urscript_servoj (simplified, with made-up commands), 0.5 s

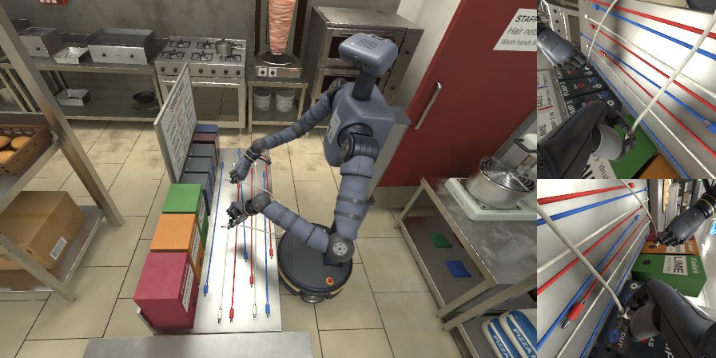R joints 28 17 -51 95 26 -50 -55, 558 14 91, 69 -7 -72, 0 99 -10, 2, tips 16 35 124, 16 59 125, 7 45 63, -10 42 56, -22 42 50. L joints 6 49 -21 112 40 -55 -66, 517 308 113, 61 40 -68, -21 91 35, 2, tips 15 -36 124, 16 -60 125, 7 -45 63, -10 -43 56, -22 -41 51. Torso joints 834. Base. Camera 366 924 1002, 1 -72 -70, -100 -7 6
right: servoj([0.4854, 0.2932, -0.8822, 1.6559, 0.4522, -0.8683, -0.9585])
right: rq_move(249)
right: set_thumb([0.016, 0.035, 0.124])
right: set_index([0.016, 0.059, 0.125])
right: set_middle([0.007, 0.045, 0.063])
right: set_ring([-0.010, 0.042, 0.056])
right: set_little([-0.022, 0.042, 0.050])
left: servoj([0.1131, 0.8569, -0.3713, 1.9633, 0.6947, -0.9628, -1.1510])
left: rq_move(251)
left: set_thumb([0.015, -0.036, 0.124])
left: set_index([0.016, -0.060, 0.125])
left: set_middle([0.007, -0.045, 0.063])
left: set_ring([-0.010, -0.043, 0.056])
left: set_little([-0.022, -0.041, 0.051])
set_torso([0.834])
set_base([0.000, 0.000, 0.0000])

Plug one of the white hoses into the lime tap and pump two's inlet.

right: servoj([0.6174, 0.2238, -0.9607, 1.2961, 0.8113, -0.5974, -1.2447])
right: rq_move(255)
right: set_thumb([0.019, 0.063, 0.111])
right: set_index([0.022, 0.030, 0.111])
right: set_ring([-0.011, 0.042, 0.056])
right: set_little([-0.021, 0.042, 0.051])
left: servoj([0.2353, 0.8108, -0.4363, 1.6945, 1.0081, -0.7889, -1.4656])
left: rq_move(254)
left: set_thumb([0.018, -0.063, 0.112])
left: set_index([0.021, -0.033, 0.112])
left: set_little([-0.022, -0.042, 0.051])
set_base([0.000, 0.000, -0.0005])
